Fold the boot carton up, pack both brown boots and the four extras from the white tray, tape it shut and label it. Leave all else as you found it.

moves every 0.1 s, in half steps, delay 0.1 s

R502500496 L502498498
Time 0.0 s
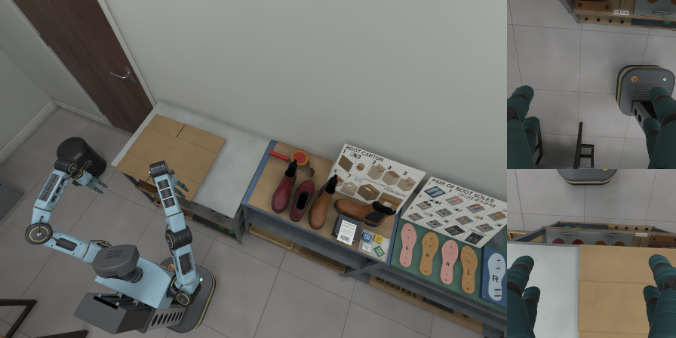C563 R395813374500600500406500535112t519434631i519566631m481566631r481434631e416791308 L282825386500600500594500465112t519566631i519434631m481434631r481566631e264787313

R502494496e498496502 L502492498
R502480496e498484502 L502478498e500480502
R502464496e498466502 L502462496e500464502
R502454496e498456502 L502452496e500454502
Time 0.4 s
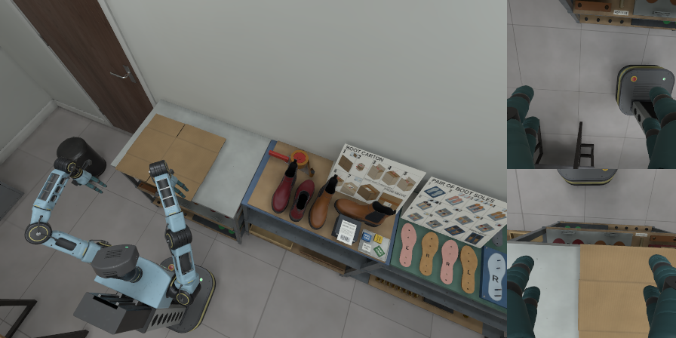C563 R395810374500600500406500535112t519434631i519566631m481566631r481434631e416788308 L282822386500600500594500465112t519566631i519434631m481434631r481566631e264785313

R502456496e498458502 L502456496e500456502
R502470496e498472502 L500470498e500470502
hold
hold
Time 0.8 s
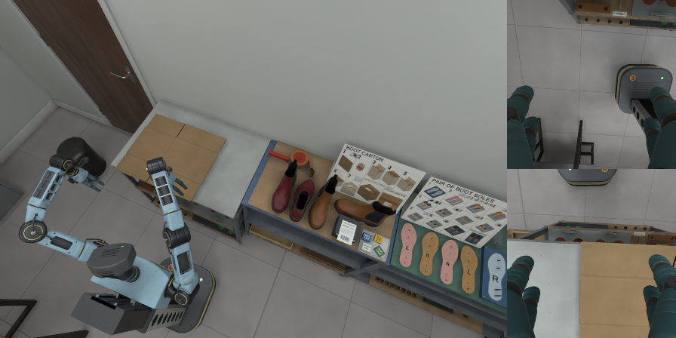C563 R395804374500600500406500535112t519434631i519566631m481566631r481434631e416782308 L282817386500600500594500465112t519566631i519434631m481434631r481566631e264779313

L502498498
hold
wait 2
Re505508508
hold
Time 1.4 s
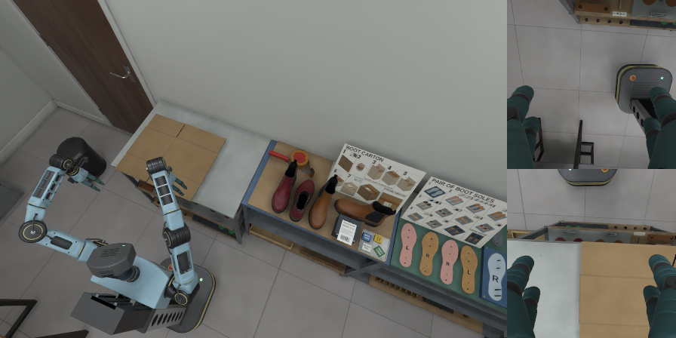C563 R395804374500600500406500535112t519434631i519566631m481566631r481434631e416782308 L282817386500600500594500465112t519566631i519434631m481434631r481566631e264779313

Re511514513
Re512516515
Re512518517
hold
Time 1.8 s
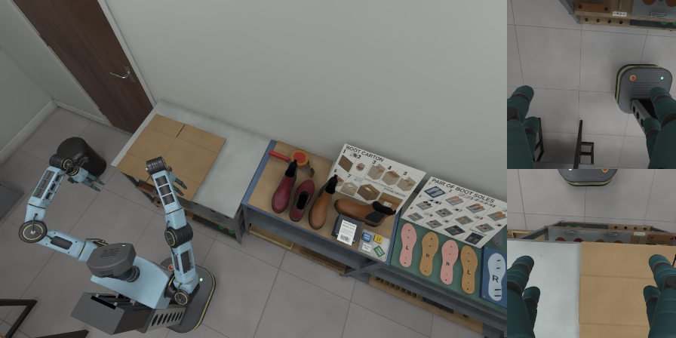C563 R395804374500600500406500535112t519434631i519566631m481566631r481434631e418784310 L282817386500600500594500465112t519566631i519434631m481434631r481566631e264779313

hold
hold
hold
hold
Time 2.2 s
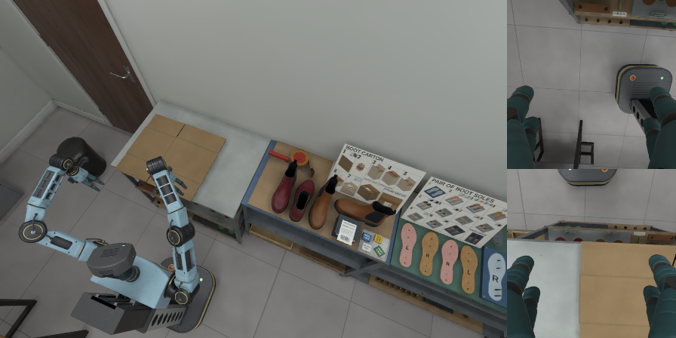C563 R395804374500600500406500535112t519434631i519566631m481566631r481434631e419785311 L282817386500600500594500465112t519566631i519434631m481434631r481566631e264779313

B499504500
B497511500
B494521500
B491530501
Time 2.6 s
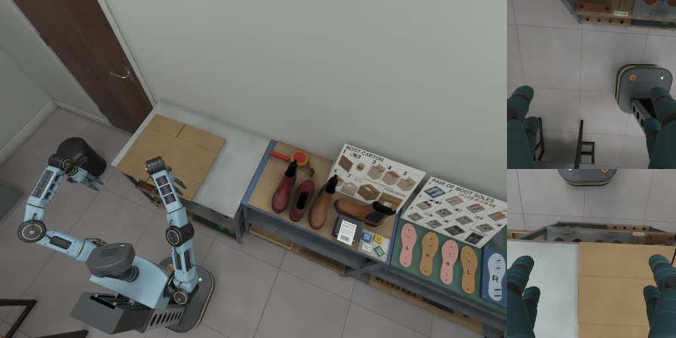C563 R392804375500600500406500535112t519434631i519566631m481566631r481434631e414785311 L279816386500600500594500465112t519566631i519434631m481434631r481566631e260779314

B489538501
B488545501
B486550501
B484555501
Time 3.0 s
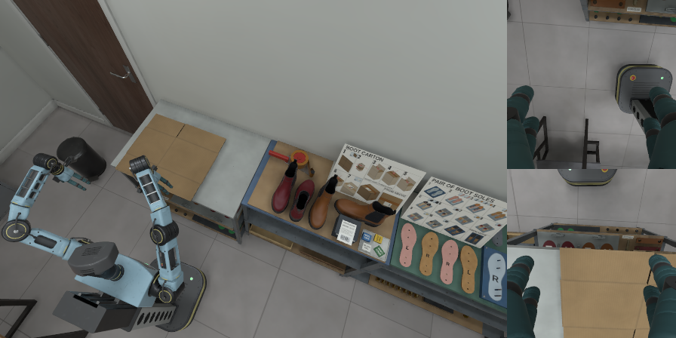C563 R371804376500600500406500535112t519434631i519566631m481566631r481434631e395785313 L258817388500600500594500465112t519566631i519434631m481434631r481566631e241779315

B483559501
B483561501
B483561502
B483561502
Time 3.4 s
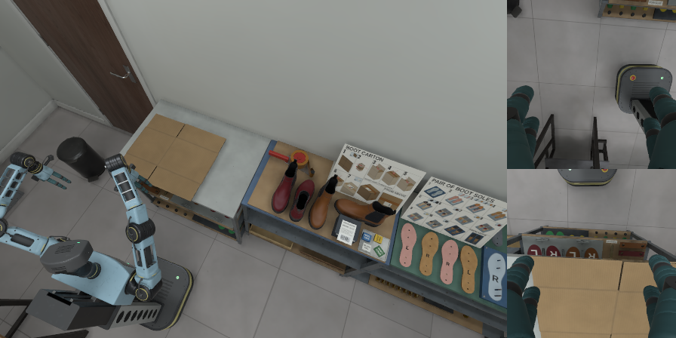C563 R344804379500600500406500535112t519434631i519566631m481566631r481434631e368785315 L231817390500600500594500465112t519566631i519434631m481434631r481566631e214779317

B483559501
B484556501
B486551501
B488545501
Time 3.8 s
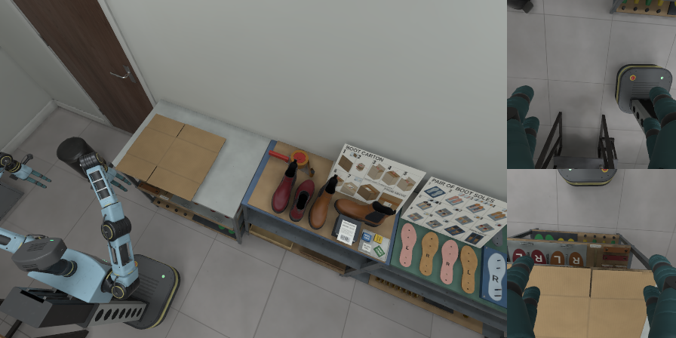C563 R318804381500600500406500534112t519434631i519566631m481566631r481434631e344785317 L205817391500600500594500466112t519566631i519434631m481434631r481566631e189779318

B489538501
B491531501
B494522500
B496513500
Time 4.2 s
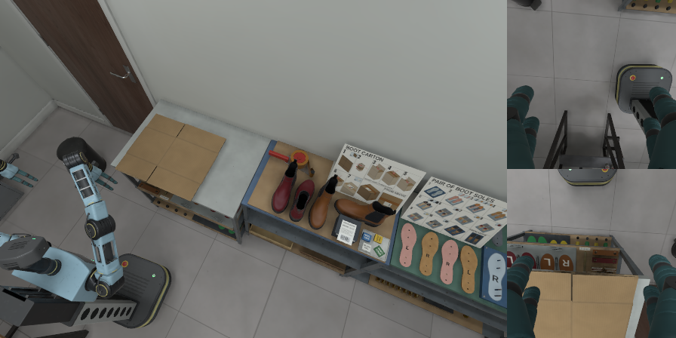C563 R304804382500600500406500534112t519434631i519566631m481566631r481434631e329785318 L191817392500600500594500466112t519566631i519434631m481434631r481566631e175778319

hold
hold
hold
R500500496
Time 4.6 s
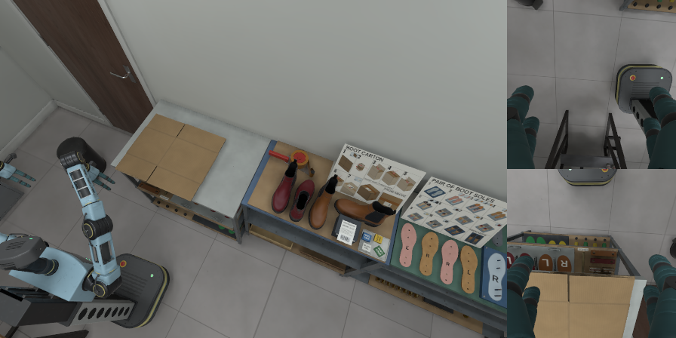C563 R304804382500600500406500534112t519434631i519566631m481566631r481434631e328785318 L191816392500600500594500466112t519566631i519434631m481434631r481566631e173779319

hold
hold
hold
hold
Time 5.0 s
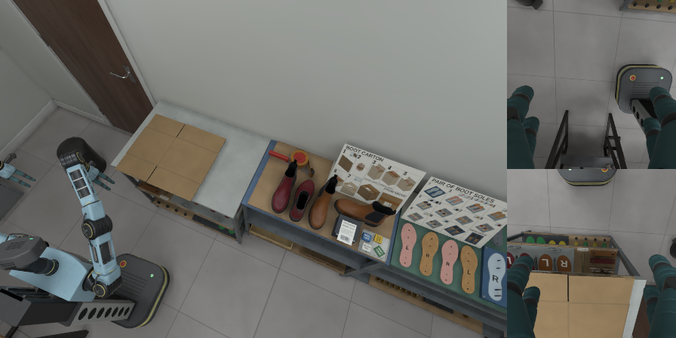C563 R303804382500600500406500534112t519434631i519566631m481566631r481434631e328785318 L190817392500600500594500466112t519566631i519434631m481434631r481566631e173779319

Rt500508500i500492500m500492500r500508500 L506508497499496494500
Rt500512500i500488500m500488500r500512500 L510518497500492486500
Rt500511500i500489500m500489500r500511500 L518536498499486472500
Rt500511499i500489499m500489499r500511499 L530552499498480460500
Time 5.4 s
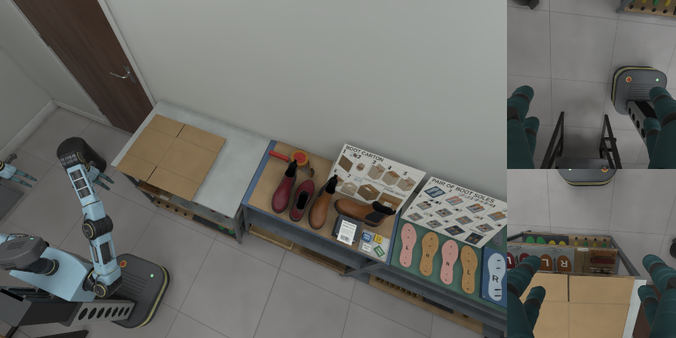C563 R303804382500600500406500534095t519445631i519556632m481556632r481444632e328785318 L192820392507600500595493470112t519566631i519434631m481434631r481566631e171781319

Rt500511500i500489500m500489500r500511500 L546566501494474446500
R502502498t500511500i500489500m500489500r500511500 L563574503491468437500
R507510505503498506500t500512500i500488500m500488500r500512500 L579572506487466433500e454570507
R516520516503498512500t500512500i500489500m500489500r500511500 L591564506481466432500e463568510
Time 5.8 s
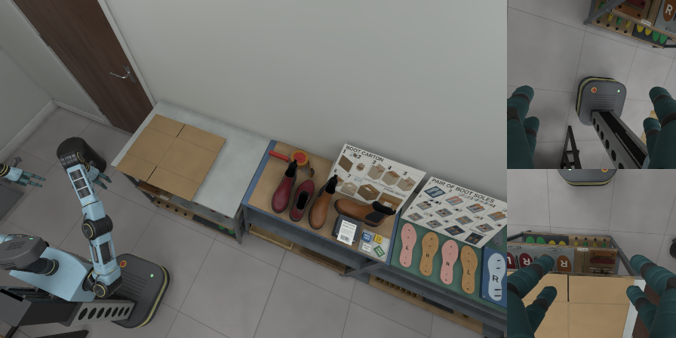C563 R303805382499600500406500534069t519458631i519543631m481543631r481457631e328785319 L202832393541591499590459487112t519566631i519434631m481434631r481566631e162792319

R530538537508496521500t500512500i500489500m500489500r500511500 L605554505477468432500e472564517
R540558556511494531500t500506500i500488500m500488500r500512500 L617544503471468435500
R551578577519492542500t500505500i500495500m500495500r500505500 L627532502465470437500
R560588590525494550500t500504500i500495500m500495500r500505500 L633522500461472438500
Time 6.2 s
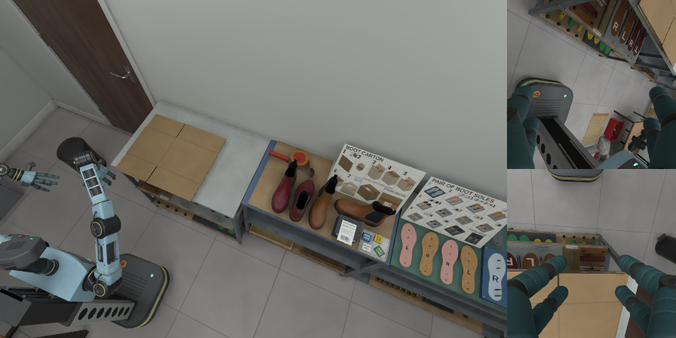C563 R308814391483598505406482530046t519469631i519531631m481531631r481469631e339789321 L222840394573569497568428512112t519566631i519434631m481434631r481566631e158803323

R567592597534498553500t500505499i500494499m500494499r500506499 L638512495455474440500
R569586599542502554500t500512497i500482495m500482495r500518495 L640504491450476443500
R571574595550508555500t500501500i500498500m500498500r500502500 L641496485444478450500
R572558591556512552500t500497501 L641490481441480454500
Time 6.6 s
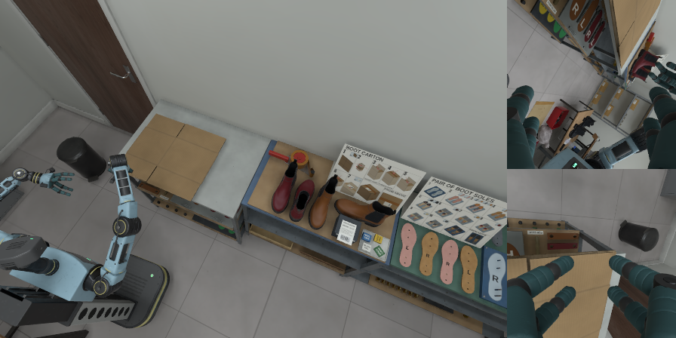C563 R319829409454585525417448522027t519478630i519521629m481521629r481479629e358801322 L246841393592539493539418543112t519566631i519434631m481434631r481566631e157816331

R573536581560518550500i500507502m500507502r500493502 L638484477437482457500
R574514570561522548500 L636478473433484461500
R573488559563526545500 L633476469432486465500
R574466548563530543500 L631476464429490472500
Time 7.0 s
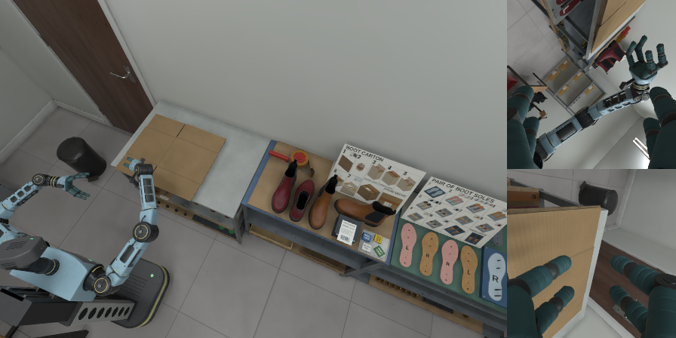C563 R330832423438555556438422507039t519472631i519527631m481527631r481473631e373815317 L270838389599514492515436575112t519566631i519434631m481434631r481566631e162842340

R572444536563534541500 L624478460427490476500
R569428525561536542500 L616482461425490480500
R566412513559538542500 L607488462424488484500
R561402503555540544500 L599492465424488488500
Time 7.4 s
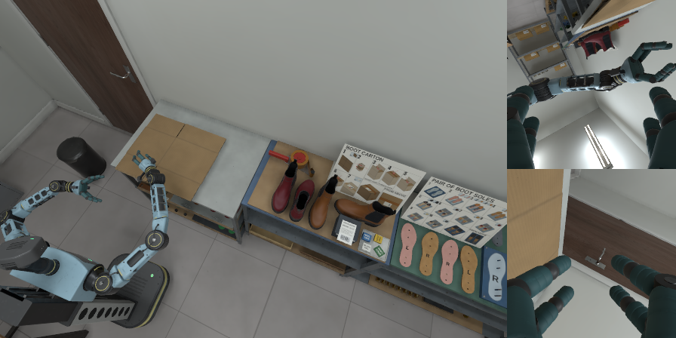C563 R342821429444515581458410488039t519472631i519528631m481528631r481472631e383825309 L290834383600498495504473596112t519566631i519434631m481434631r481566631e171851347

R558398494547542547500 L589496468424486490500
R553398486542544550500 L580500473424484490500
R546404479534544553500 L566504481424482490500
R537416474524542554500 L555508490424478490500
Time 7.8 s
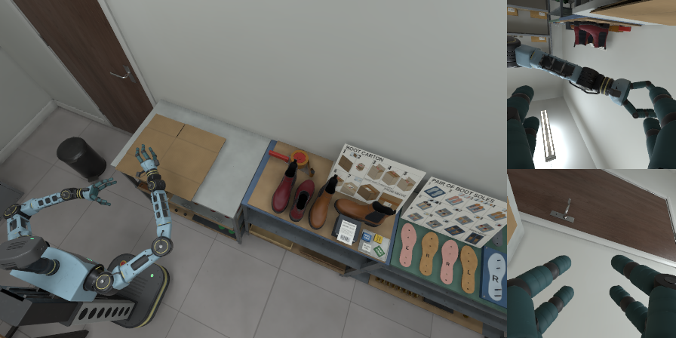C563 R352803429467481592479406473039t519472631i519528631m481528631r481472631e387829304 L305834379599492506496519598112t519566631i519434631m481434631r481566631e177847355

R525436471512542555500 L540510502426474488500
R515460470500540554500 L528512513430470485500
R503492470486538552500 L511514525434466483500
R488520467471536549500 L499514532435462479500
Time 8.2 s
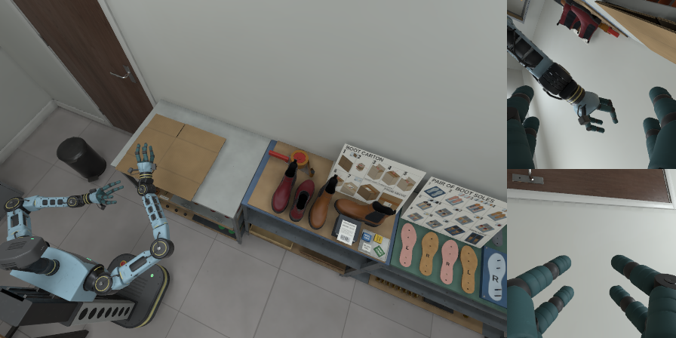C563 R357795424497472596503404472039t519472631i519528631m481528631r481472631e388820301 L311835381596490526485558580112t519566631i519434631m481434631r481566631e182840361

R470550463458532543500 L486512542439460472500
R457572454447528534500 L473508547444458468500
R446590444438524525500 L458506555450456463500
R440600432431522517500 L442502561455454459500
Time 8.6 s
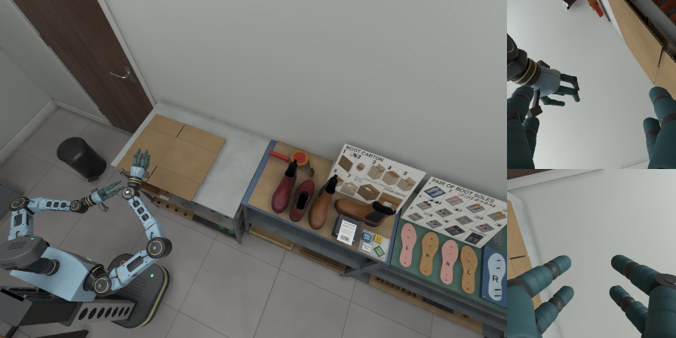C563 R351806417518501598522403496039t519472631i519528631m481528631r481472631e387814301 L307837389585487552482585550112t519566631i519434631m481434631r481566631e184846361

R439606420428520508500 L428500562463452452500
R442604412428518500500e476466519 L418496563468450449500
R452594411433514493500e478472518 L415494555475454450500
R461580416441510490500e478472517 L419494549481458454500
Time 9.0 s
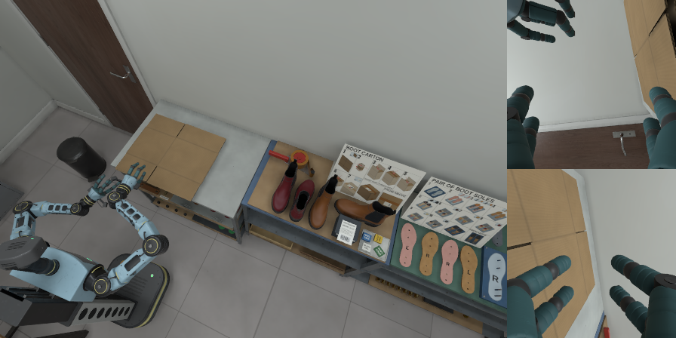C563 R342825402528540587526409533039t519472631i519528631m481528631r481472631e384808304 L294837401562481576497596527112t519566631i519434631m481434631r481566631e184853357

R473558433455508491500e482484516 L435494535488468465500
R482540450467506494500e487490511 L452496525493476475500
R491520473 L473496513
hold
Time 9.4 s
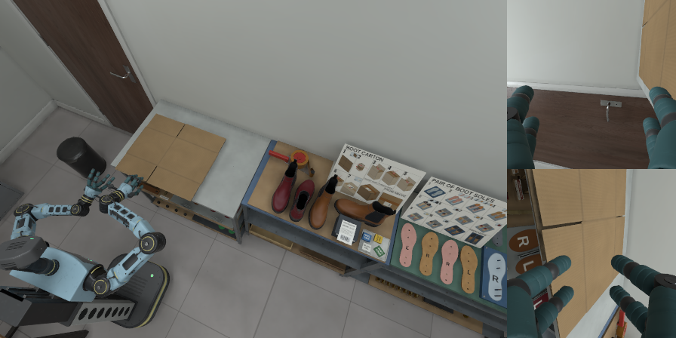C563 R339834393534556575524417551039t519472631i519528631m481528631r481472631e382806305 L285837407546476586510597521112t519566631i519434631m481434631r481566631e183856355

R498500496 L496498500500498498500
R500498498498500500500 L500498498
R500498498
hold
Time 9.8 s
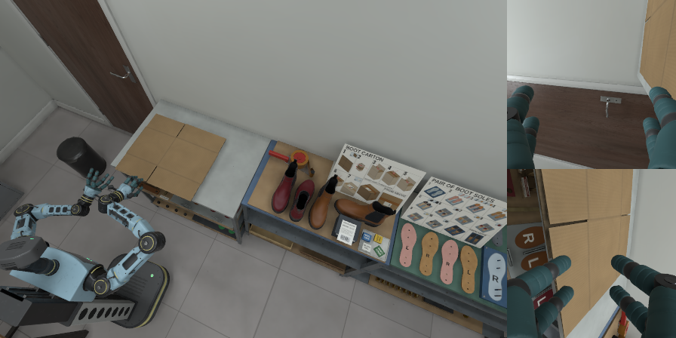C563 R338834392534557575524418552039t519472631i519528631m481528631r481472631e381806306 L284836407545476586511597521112t519566631i519434631m481434631r481566631e183856355

L500498498
hold
R500498496
L500496496
R500496496
hold
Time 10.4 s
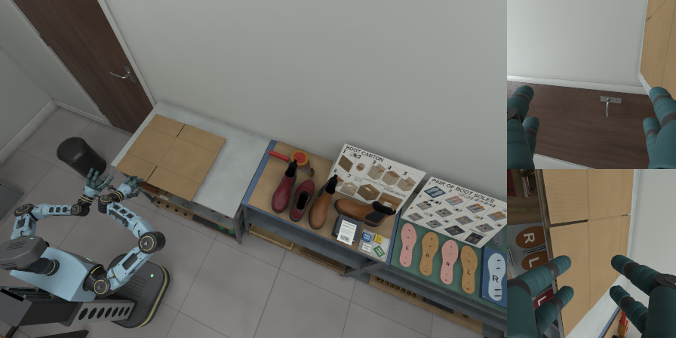C563 R338834392534558574524418552039t519472631i519528631m481528631r481472631e381806306 L284836407545476586511597521112t519566631i519434631m481434631r481566631e183856355

R500498498
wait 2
R500510500 L502504502500498500500
R500524504 L505512506496498500500
R503548510 L509526511492496503500
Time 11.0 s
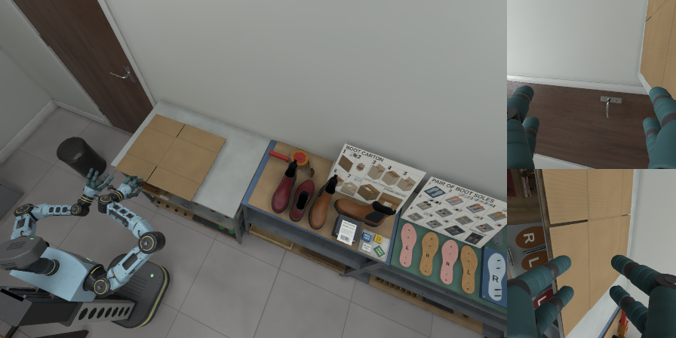C563 R338835392534557575524418552039t519472631i519528631m481528631r481472631e381807306 L284836407545476586511597521112t519566631i519434631m481434631r481566631e184857356

R504570516500498500500 L514536519490494505500
R507588523e502538514 L519546524489492505500
R507596527e500542516 L523550530487492507500
R510590533502498500500e496536517 L524548534487492505500
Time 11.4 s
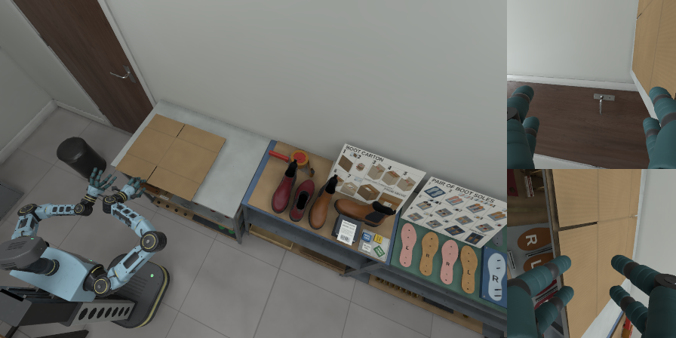C563 R339847396533558575523418553039t519472631i519528631m481528631r481472631e381813309 L287843411542482589508598516112t519566631i519434631m481434631r481566631e188860357

R512576535 L522542538489494505500
R516554540 L520530540
R519534542 L518520540
R519516544 L518512540e526498513
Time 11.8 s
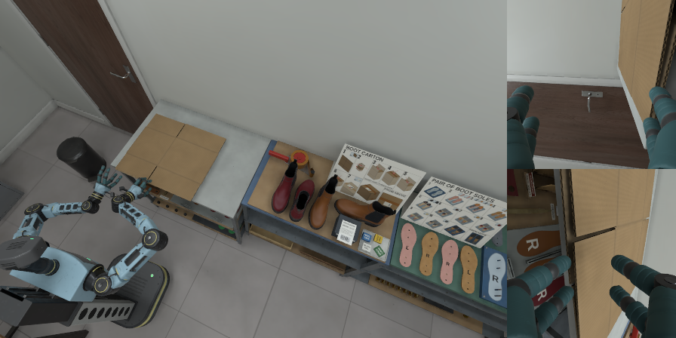C563 R341859402533557575523418552039t519472631i519528631m481528631r481472631e380817311 L290850417539489591505599510112t519566631i519434631m481434631r481566631e193862358

R519506542 L518506540
R519502542 L518502540
R519500542 L519498542
R519500542 L519498542
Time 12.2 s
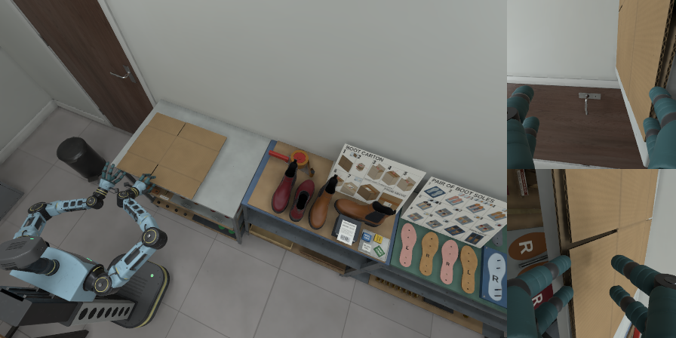C563 R345861410533557575523418552039t519472631i519528631m481528631r481472631e378819314 L294852425539489591504599510112t519566631i519434631m481434631r481566631e198861360

R519498542e485500514 L516498540
R519498542 L518498538
R521498542 L518498540
R519498542 L518498540
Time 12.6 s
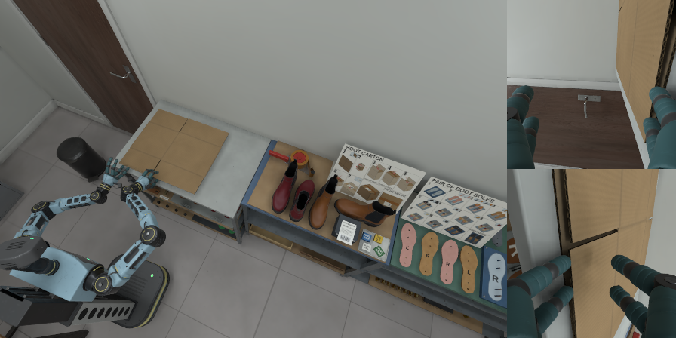C563 R348861418533557575523418552039t519472631i519528631m481528631r481472631e375820316 L297852433539489591504599510112t519566631i519434631m481434631r481566631e203861362

R518498540 L516498540
R518498538 L516500536
R516498533 L513498531500498500500e525492511
R513498525 L511498523
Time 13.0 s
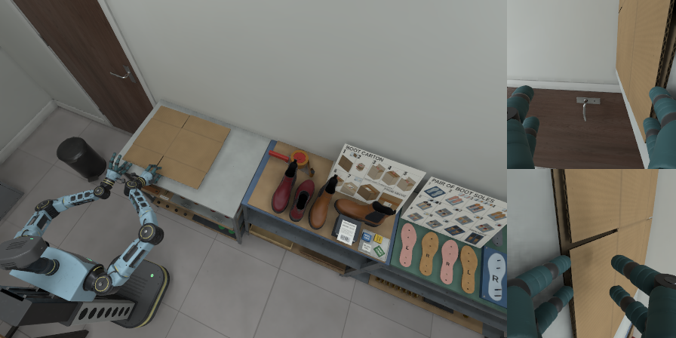C563 R351861425533557575523418552040t519472631i519528631m481528631r481472631e372821319 L300852440539489591504599510112t519566631i519434631m481434631r481566631e207860364

R506498515 L508498515
R503498508r500499500
hold
hold
